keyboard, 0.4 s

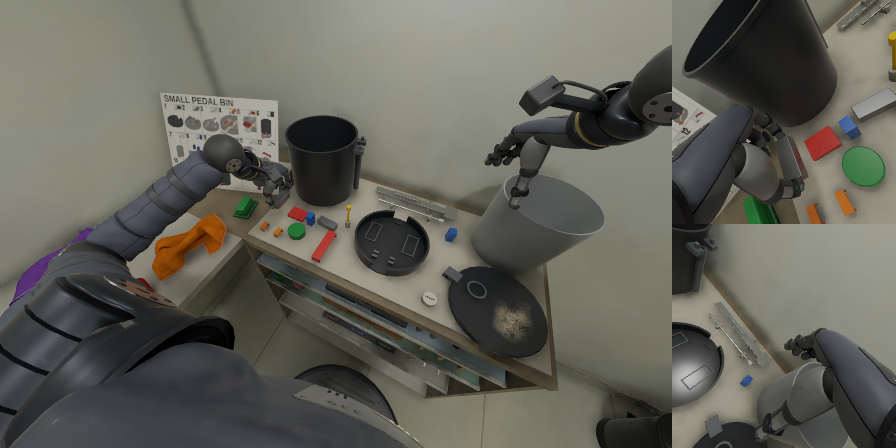R 304 263 320, 0 100 0, 12 0 99, 96, tips 15 -12 123, 21 106 124, 4 106 125, -13 107 122, -28 104 102. L -160 448 466, -2 100 0, -46 -1 -89, 36, tips 15 -12 124, 15 -81 126, 6 -45 62, -10 -43 56, -22 -41 51. Base. Camera 545, 0 78 63, 100 0 0

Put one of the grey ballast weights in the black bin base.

L> d53 r48 s44 k1 q1 j3 x15
